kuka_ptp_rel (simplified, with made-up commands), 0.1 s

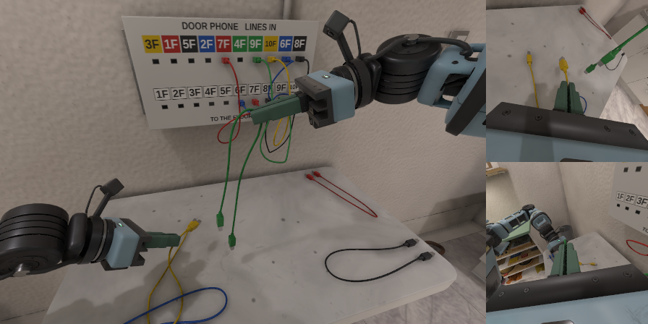R joints 153 36 -106 88 -5 47 -69, 553 -11 1106, -5 95 -31, 100 5 0, 3. L joints 124 67 -96 129 -110 33 40, 511 159 855, 49 -63 -61, -60 -75 29, 2. Torso joints 282. Base. Head 2 31. Camera 241 3 1206, 86 3 -51, 3 -100 0

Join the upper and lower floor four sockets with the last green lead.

R: PTP_REL {A1 0.11, A2 1.25, A3 -0.41, A4 0.18, A5 -0.74, A6 -0.70, A7 0.27}
R: GRIP(0.0)
L: PTP_REL {A1 0.25, A2 -2.77, A3 0.33, A4 -0.61, A5 -2.81, A6 4.13, A7 3.67}
L: GRIP(0.0)
